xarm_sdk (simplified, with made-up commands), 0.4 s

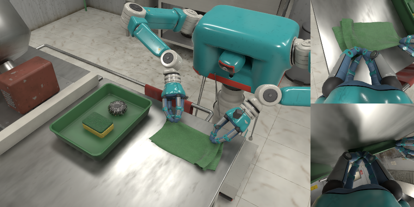R 591 -36 35, 63 46 -62, 26 63 73, 4, tips 0 -8 123, 6 0 127, 0 9 126, -9 0 123. L 597 118 34, 65 -45 -62, 26 -63 73, 1, tips 0 5 125, 8 0 124, 0 -9 124, -11 0 125. Camera 1172 270 672, -63 -42 -65, -55 83 0
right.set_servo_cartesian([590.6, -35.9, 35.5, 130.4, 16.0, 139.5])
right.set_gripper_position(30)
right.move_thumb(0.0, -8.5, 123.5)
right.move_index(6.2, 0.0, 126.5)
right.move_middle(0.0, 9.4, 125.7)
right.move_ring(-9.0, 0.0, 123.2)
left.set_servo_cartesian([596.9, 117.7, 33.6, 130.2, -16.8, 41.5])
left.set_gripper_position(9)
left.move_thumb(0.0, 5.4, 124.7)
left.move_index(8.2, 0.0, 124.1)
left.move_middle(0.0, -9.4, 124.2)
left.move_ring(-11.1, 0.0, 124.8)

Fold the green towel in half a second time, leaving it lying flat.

right.set_servo_cartesian([580.3, -36.8, 26.9, 128.8, 17.8, 138.7])
right.set_gripper_position(0)
right.move_thumb(0.0, 15.3, 106.8)
right.move_index(-31.4, 0.0, 95.7)
right.move_middle(0.0, -25.4, 95.4)
right.move_ring(22.7, 0.0, 97.9)
left.set_servo_cartesian([586.7, 118.5, 25.3, 128.4, -18.5, 42.1])
left.set_gripper_position(0)
left.move_thumb(0.0, -21.2, 105.6)
left.move_index(-25.1, 0.0, 96.4)
left.move_middle(0.0, 25.1, 97.1)
left.move_ring(21.7, 0.0, 97.9)
